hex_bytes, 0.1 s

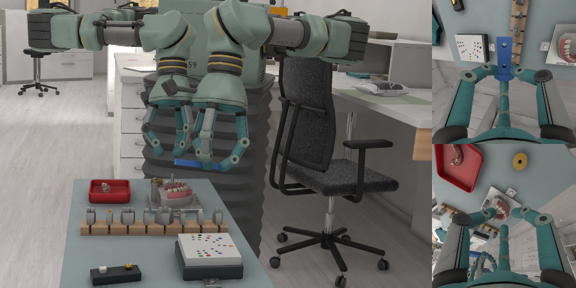R -71 284 1156, 6 96 -28, 97 1 23, 33, tips 0 -25 147, 21 12 146, -21 12 147. L 9 255 967, -7 96 -27, -66 16 74, 23, tips 0 20 146, 17 -9 146, -16 -9 146. Base. Camera 381, 1 22 97, 100 -6 0

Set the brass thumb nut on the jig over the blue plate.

8EB7DF7DE80B7D0645C548008008008008008008008008007B29087D97B67A680DF348007F38007E780D7F381A80D7F3800800800
